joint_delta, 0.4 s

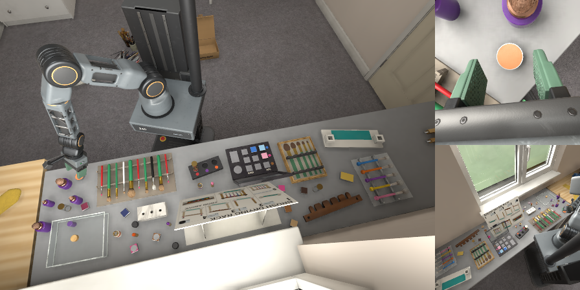R joints 44 41 120 -48 -14 -151, 419 -300 840, 46 -20 -86, -39 -92 1, 60. Torso joints 530. Base. Camera 633 385 1804, -43 -7 -90, -17 98 1

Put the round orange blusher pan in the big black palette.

R491568443548494459497
